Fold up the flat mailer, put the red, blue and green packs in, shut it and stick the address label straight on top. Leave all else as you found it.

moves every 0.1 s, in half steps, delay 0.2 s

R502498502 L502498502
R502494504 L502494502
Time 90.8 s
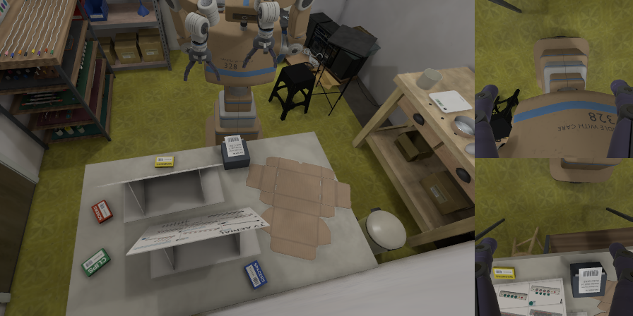C559 R466676460500600500600500507126t500426646i500574647e441616511 L532673484500600500400500493126t500575646i500426647e570615527

R500482504e503490492 L502484504e500486502
R500468504e501476490 L502470504e504468502
R502458502e504462494 L500456504e502458506
R502448502e516458501 L500448504e495456512
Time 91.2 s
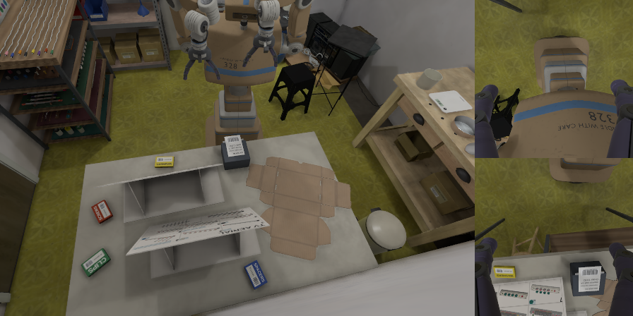C559 R466673460500600500600500507126t500426646i500574647e442615511 L532671484500600500400500493126t500575646i500426647e570614528

R502444504e520456504 L502446502e491456511
R502450504e516458503 L502450502e494458506
R502454502e508460499 L502454502e500458504
R500458500e502460496 L502456502e506456504
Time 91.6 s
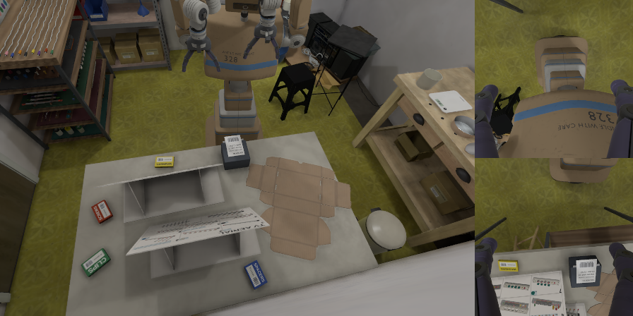C559 R466662461500600500600500507126t500426646i500574647e444606512 L532660484500600500400500493126t500575646i500426647e569604530

R500456502e504460498 L502456502e504456502
R502454502e506460498 L500456502e500458502
R502454502e504460498 L500454502e504456502
R500458502e500460496 L502456502e506456502
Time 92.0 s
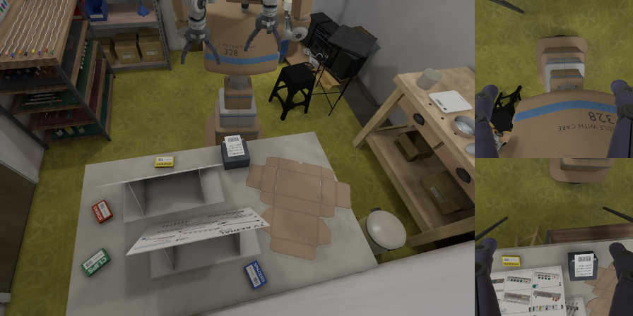C559 R466652460500600500600500507126t500426646i500574647e445594512 L531649484500600500400500493126t500575646i500426647e569592532

R500456502e502460496 L502456502e504458502
R502460502e496462494 L502462502e504458498
R502474502e485466489 L502474502e509462491
R502486502e487482491 L500486502e507478492
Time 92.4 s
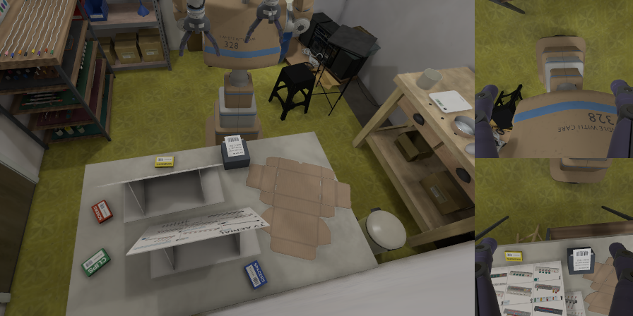C559 R466644460500600500600500507126t500426646i500574647e446587512 L532641484500600500400500493126t500575646i500426647e570584533

Le502496496
R500498504
hold
hold
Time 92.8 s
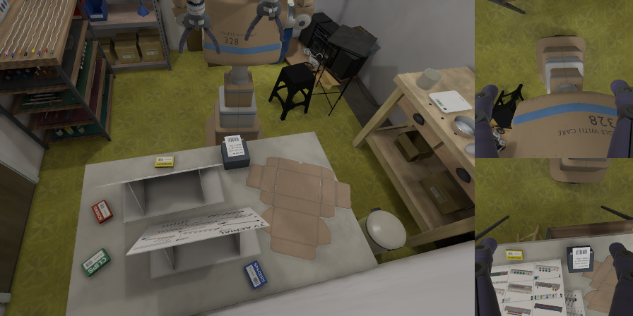C559 R466642460500600500600500507126t500426646i500574647e443582511 L531639484500600500400500493126t500575646i500426647e571579532

hold
L502498498500496502500
L501502484500488504500
L501512464499472508500
L501522440501454512500
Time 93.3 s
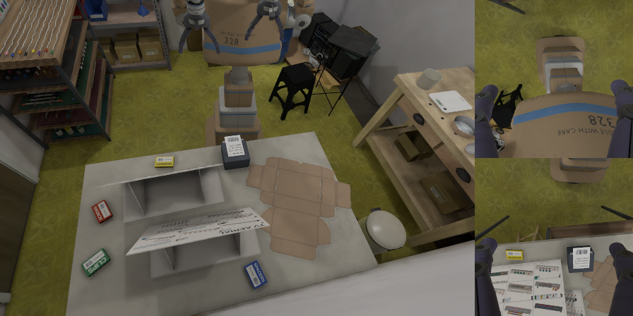C559 R466641460500600500600500507126t500426646i500574647e443582511 L531639483500600500400500492126t500575646i500426647e572579532

L504534418505438516500e514528429
L510550402507424517500e518538419
L517568391509410517500e523550408
L527588384511400515500e526566402
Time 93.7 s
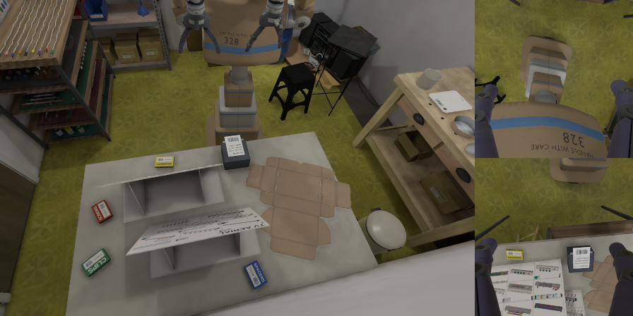C559 R466642460500600500600500507126t500426646i500574647e443583511 L532646467489599501412491453126t500575646i500426647e575586516

L542612379515388513500e528582400
L553630386517382511500e529594406
R502498504 L564646399518382505500e529602416
L572648421518388501500e523602432
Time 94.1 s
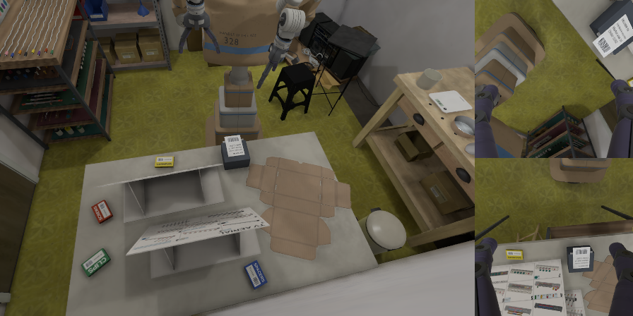C559 R466641460500600500600500507126t500426646i500574647e443582511 L538667442479598500472494404126t500575646i500426647e580602495

L577652442516394497500e523606442
L575642462514406495500e520598455
L568620479513422493500e512580471
L555596490509438493500
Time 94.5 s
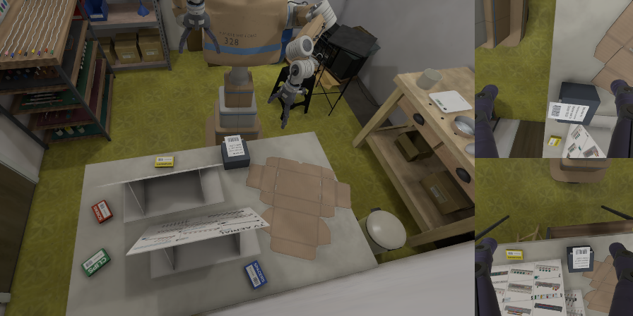C559 R466641460500600500600500507126t500426646i500574647e443582511 L551696426480598497543506410126t500575646i500426647e584619484

L538562497504458494500
L520532502500478496500
L508510505
hold
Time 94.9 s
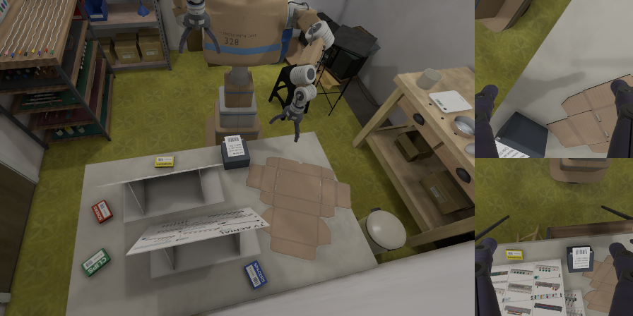C559 R466641460500600500600500507126t500426646i500574647e443582511 L564718423486599497580510440126t500575646i500426647e587633480

L500496504500500500500
hold
hold
hold
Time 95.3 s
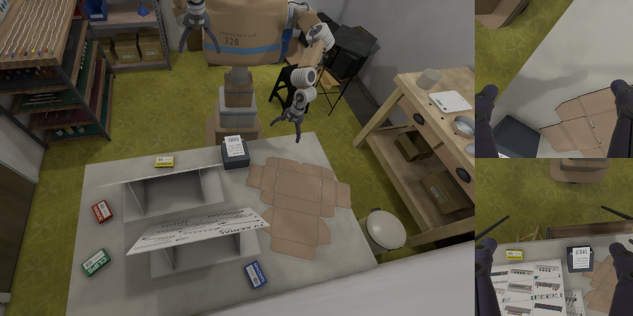C559 R466641460500600500600500507126t500426646i500574647e443582511 L565720423487599496581509443126t500575646i500426647e588634480

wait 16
R506512506500504500500t500508500i500492500 Lt500492500i500508500
R511530507500508500500t500512500i500488500e471508484 L500496504t500488500i500512500
R521556510500514500500t500511500i500489500e458514475 Lt500489500i500511500
R531574512500518500500t500509499i500490499e455526458 Lt500491500i500511500
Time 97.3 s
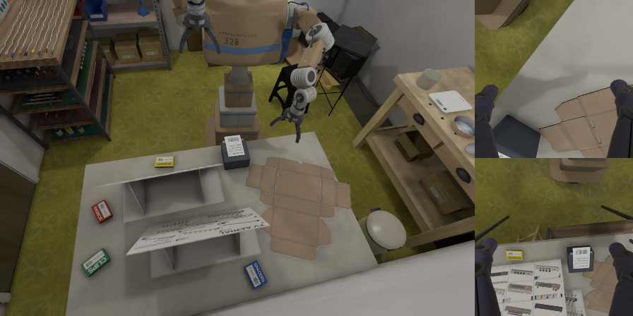C559 R467642460500600500600500506126t500427646i500572647e442583510 L565720423487599496581509443126t500573646i500428647e587634480

R537586513498522498500t500506500i500489500e462536443 Lt500493500i500511500e490512497
R539590513498524498500t500505500i500489500 L500498504i500511500
R537590515500524498500t500506500i500488500 L500498506t500495500i500511500
R537592515500524498500t500507500i500489498 Lt500494500i500511498
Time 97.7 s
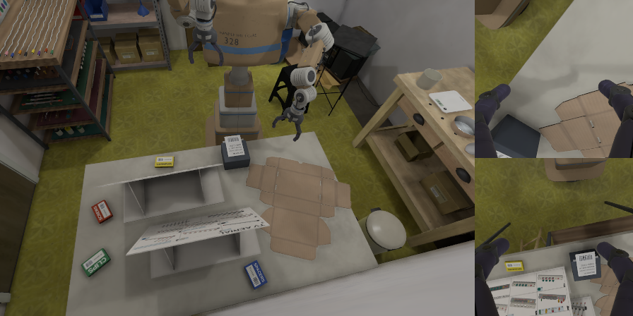C559 R474661462499600500600501491097t500442646i500555647e432590500 L565719423487599496581509443097t500558646i500445647e587635479

R537590515498524498500t500508500i500489493 Lt500493500i500511494
R539592515498524496500t500508500i500488488e516548449 Lt500492500i500512489
R539592515498524494500t500508499i500488486 Lt500492499i500513486
R537592515498524494500t500508495i500489490 L500496506t500492496i500511489
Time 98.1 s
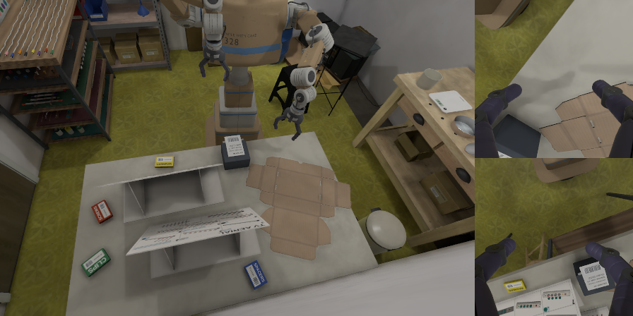C559 R482681465500600500596500473074t500450646i500541643e433600488 L564719423487599496581509443076t500551646i500459643e587634480

R537590513496524494500t500508492i500490495 Lt500492493i500510494
R537590515496524494500t500509489i500490498 Lt500492490i500509498
R535586515496524494500t500511488 Lt500488487i500511499
R533580513496522494500t500509492i500494500 L500498506500500498500t500490490i500506499
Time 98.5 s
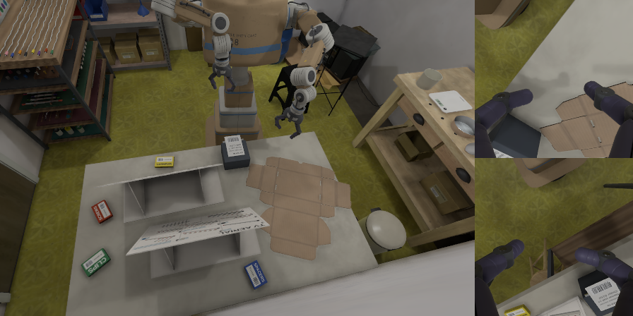C559 R491702467504600498590496456050t500461640i500527631e439612478 L564719423487599496581509443051t500540641i500472631e588634480

R525560510496516496500t500507496i500495500 Lt500492495i500505500
R515536507498510496500t500505499 L500496504t500495498
R506516504t500505500 Lt500495500
Rt500506500 Lt500495500
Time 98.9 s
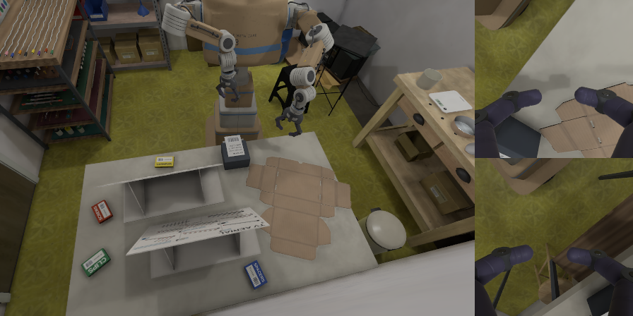C559 R497718469506600495583492444032t500472631i500520631e445622473 L564719423487599496582508443031t500528630i500480631e587634480

R498498502t500504499i500498499 Li500501499
Rt500506497i500492496 Lt500494498i500507497
Rt500500499i500499499 Lt500495500i500501500
Rt500504499i500494498 Lt500497498i500505498
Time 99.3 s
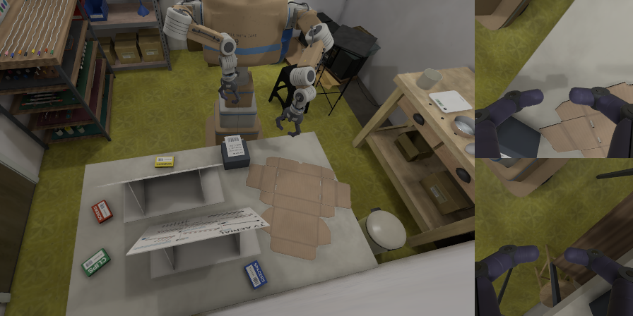C559 R498719470507600495582491443024t500478630i500518630e445623473 L564719423487599496581508443025t500523630i500482630e587634480

Rt500502501i500504502 L499496508t500499501i500497502
R498494504t500502501 L499494510i500497501
hold
hold
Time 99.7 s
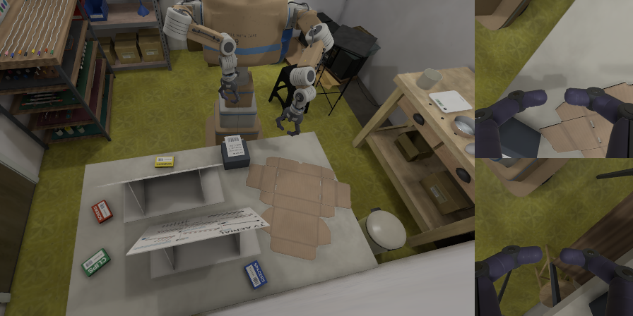C559 R498719470507600495582491443016t500481629i500514629e445623473 L564719423487599497581508443017t500519629i500485629e587634480

R500498502
hold
B501500502
B505500514
L500498504 B511499531
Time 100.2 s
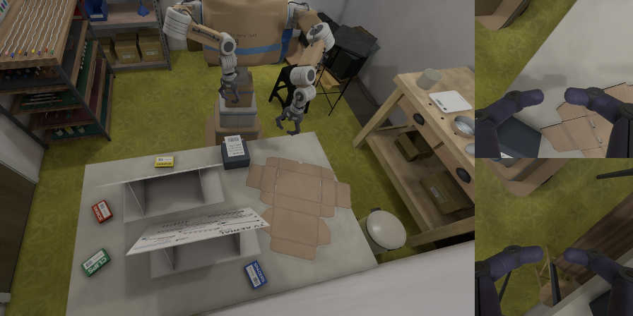C559 R498719470507600495582491443020t500481630i500518630e445623472 L564719424487599496582508443020t500519630i500482631e588634480

B517499546
B521499556
B521500556
B518500548
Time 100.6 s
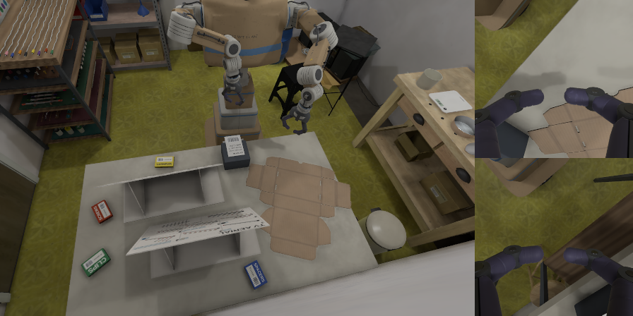C559 R505719465508600496586491450020t500481630i500518630e452623463 L575719424488599495586508450020t500519630i500482631e593634482

R499496508498500500500 B513499534
R498496506 B506499515
B504500504
B507499502
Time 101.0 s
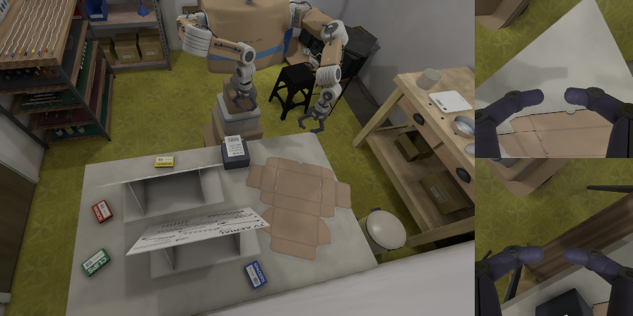C559 R519719456508600497593491464020t500481630i500518630e467623447 L594719427488599494593509463020t500519630i500482631e604633487

B513498504
B519497506
B524496508
B527495509
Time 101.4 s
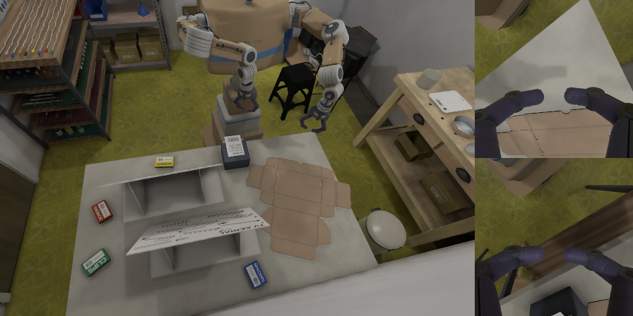C559 R520719453508600497593491465020t500481630i500518630e469623441 L596718424489599493593508464020t500519630i500482631e605634483

B532494511
B534494512
B537494513
B540494513
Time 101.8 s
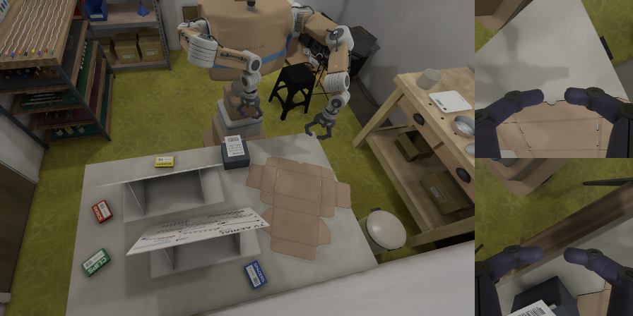C559 R524719442508600497594491467020t500481630i500518630e472623431 L600719415489599493594508466020t500519630i500482631e608634475

B541493514
B541493514
B540494514
B539494513
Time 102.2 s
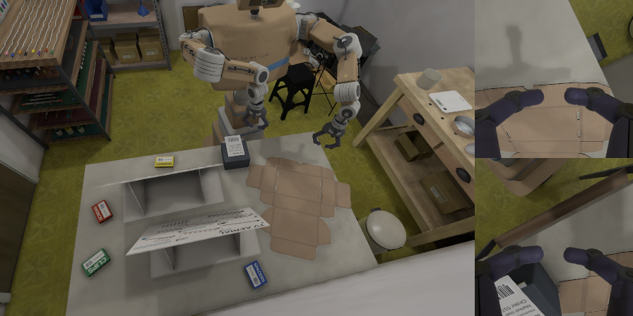C559 R530719425508600497595491471020t500481630i500518630e479623412 L608719402489599493595508470020t500519630i500482631e613634462

B536494512
B534494512
B530495511
B527496509
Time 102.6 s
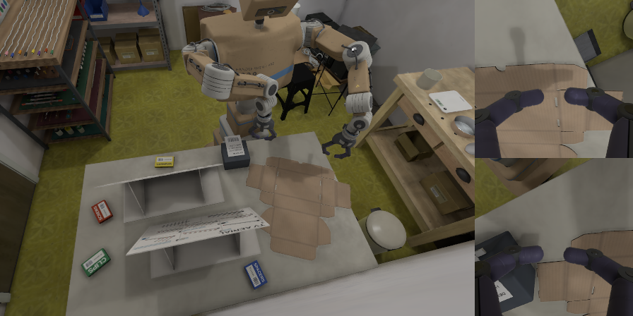C559 R538719407509600498596491475020t500481630i500518630e489623390 L617719387489599492596508475020t500519630i500482631e620633447

B522496507
B516497506
B511498504
B506499502
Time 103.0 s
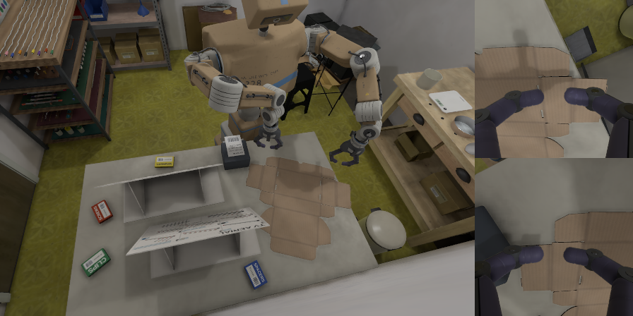C559 R543719398509600498597491477020t500481630i500518630e493623381 L622719379490599492597508477020t500519630i500482631e623633441

hold
hold
hold
hold
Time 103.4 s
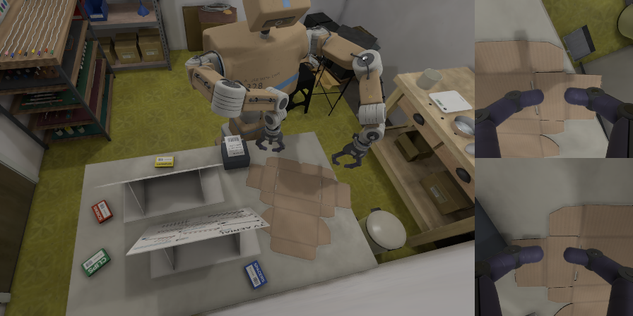C559 R544719395509600498597491478020t500481630i500518630e495623378 L623719377490599492597508478020t500519630i500482631e624633438

R498500500 L498500502
R500510500 L498510502498500500500
R500524498 L500524500
R500548494 L500548498496500502500
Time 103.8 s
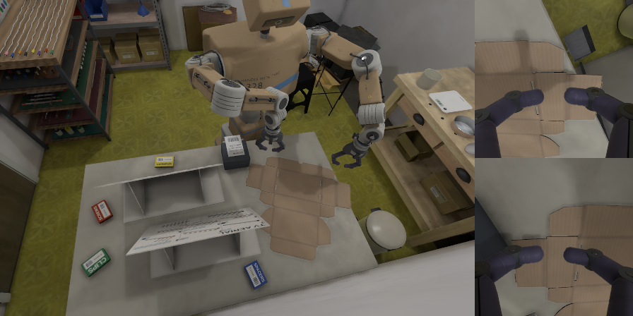C559 R544719395509600498597491478020t500481630i500518630e495623378 L623719377490599492597508478020t500519630i500482631e624634438

R503566490 L498566494494500502500
R503570490 L498570494494500502500
R500560494 L498560494494500502500
R500548498 L498548498
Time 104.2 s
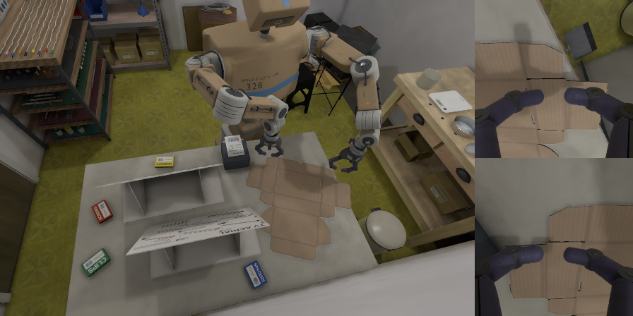C559 R545729393508600498597492478020t500481630i500518630e497631376 L623729376489599489597509477020t500519630i500482631e625641438

R500532500e512522503 L498532502
R498522502 L498524504
R500516502 L498516504
R500512500 L498510504
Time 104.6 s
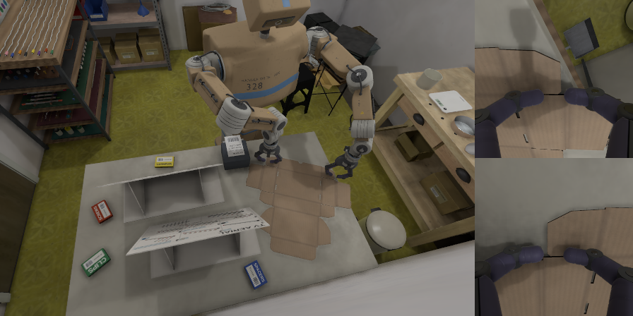C559 R545741392508600498597491478020t500481630i500518630e500639376 L623741375488598487597509477020t500519630i500482631e624650436

R498508500 L498508506
L498508506
Rt500500502i500501502 Lt500500501
Li500500502
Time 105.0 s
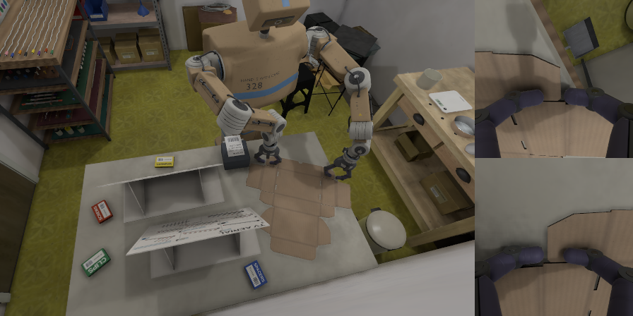C559 R545743392509600498597491478020t500482629i500518629e500640376 L623743375488598486597509477020t500519629i500482629e624651436

L498508506500500500500
Rt500499503i500501503
Lt500500502i500500503
L498506506
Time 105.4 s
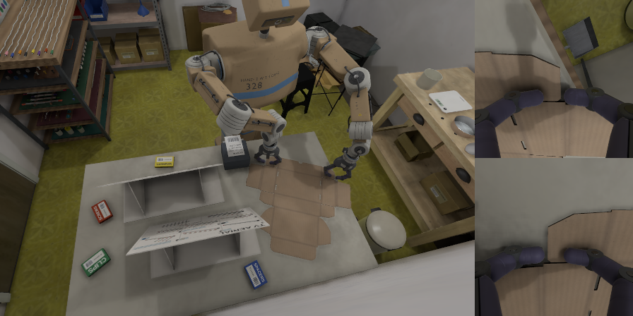C559 R545743392509600498597491478019t500482629i500518629e500640376 L623743375488598486597508477020t500519629i500482629e624651436

R504504500i500501503 L494504506
R508500499 L487500507i500500503
R512500499t500499503i500502503 L483500509
R514500499i500503503 L481500509i500497503
R510494501i500504503 L483494507
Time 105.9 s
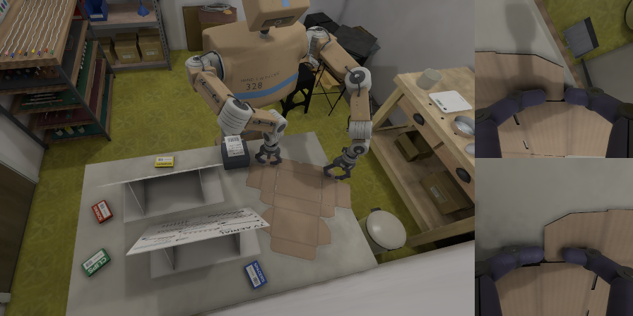C559 R547743392508600498597491478018t500481630i500516630e501640376 L622743375489598486597508477018t500519630i500484630e624651436

R506488500 L487488507i500496502
R506486500t500503500i500501500 L490484505t500496499
R506482500t500504498i500499498 L490480505t500494498i500500499
R506478502t500506497 L487476507t500493497i500501498
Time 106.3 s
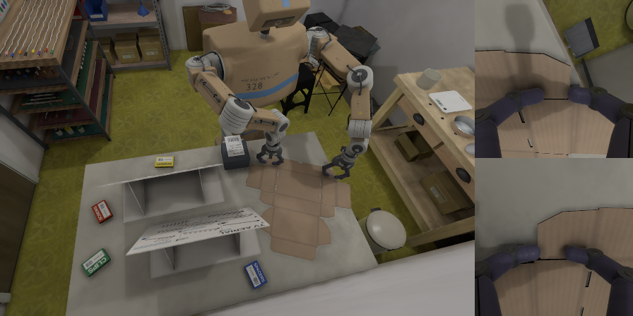C559 R548741391508600498597492478026t500477634i500519633e501639377 L621741375489598486597508477025t500523633i500481633e625648437

R508474503t500507496 L485472507
R510472501t500508495 L483472507502502504500t500491496
R512472499498500496500t500509495 L481474507501502508500t500490495
R516474497497500490500t500510495 L477476508503502512500t500490495
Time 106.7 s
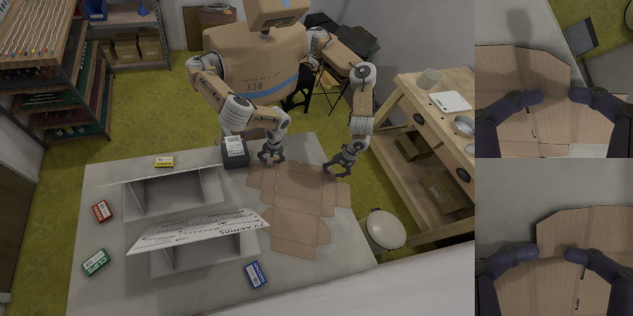C559 R549737391508600498597492478025t500477633i500518631e501636377 L620736376488598486597508477024t500523633i500482631e627645438

R518476497497500486500t500510495 L475478508505502514500t500490495
R520478498497500484500t500510495 L473482510505504516500t500491496
R522482496497500484500 L471486510505504516500t500493498
R522486496497502484500 L473490512505502518500
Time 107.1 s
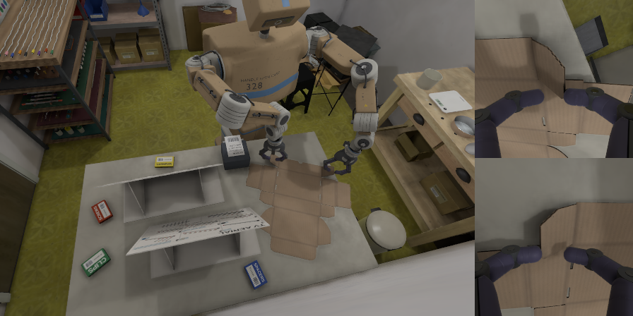C559 R551731391516599496596484479019t500483627i500518631e498634376 L616730376479597488595517476016t500515626i500482631e627643438

R520488498497502486500 L473492510505502518500t500500502
R520490498495500484500t500499503 L469496512504504520500t500503504
R522494496495500482500t500497505 L463500511504504522500t500505505
R526498496496500480500t500495506e487512491 L461504513506504525500t500507507
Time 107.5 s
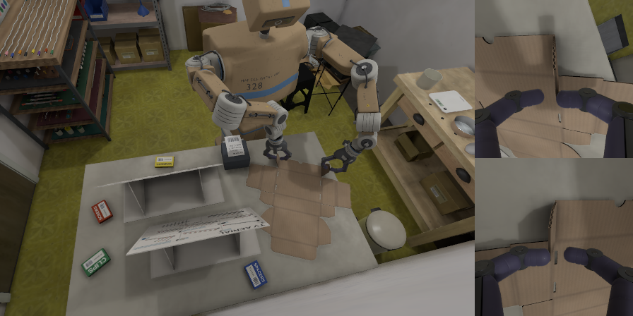C559 R556729390525597494594474479013t500488625i500518631e496633375 L612729377468594492592529475012t500510625i500482631e627643438

R531504494496500478500t500493507e489518491 L461510513506504525500t500509508
R533508495496500478500t500491508 L463510511503502518500t500507504
R533508495496500480500t500492505 L463512511503502512500
R530508496495500486500 L465516511501502508500
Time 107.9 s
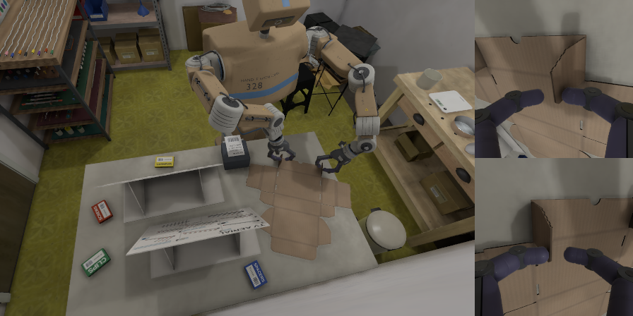C559 R562729388540591491589459480017t500484630i500518631e493635374 L604730379453588496585545474019t500518631i500482631e626647437

R528514496497500490500 L467522511t500501500
R528518496498500494500t500499500 L473524512500500502500t500500499
R526520496500500496500 L479524508500498498500
R522522498t500501499 L488520505497498488500t500499499
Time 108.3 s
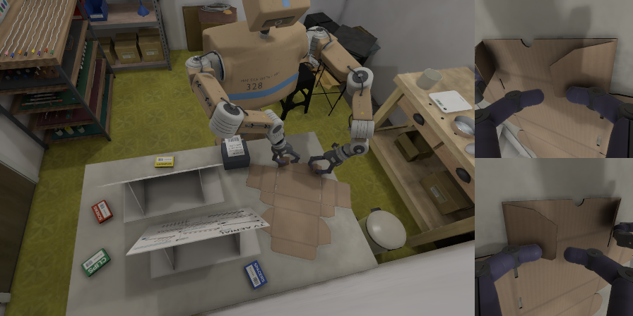C559 R570733386548587489585451481023t500479633i500518631e495642373 L596735381448586498583549473022t500521632i500482631e626652437

R516522499500500502500 L498516504496496480500t500499499
R504518500501500510500t500502498 L506510506496492478500
R498514502505500518500 L511510513496488480500t500500501
R498512502504496522500t500501499 L514506523497482486500t500501501
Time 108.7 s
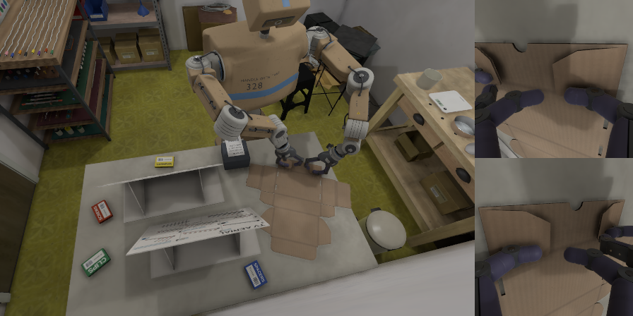C559 R574737386547588489585452481022t500480631i500518631e498646374 L595739381458590495588540474020t500518630i500482631e627652438

R500510506502490522500 L511502533500476494500
R497506508501478514500e521490514 L497502538502472500500
R491502511502466506500 L483502539500470500500
R479502512500460502500t500497502 L475502538500472500500
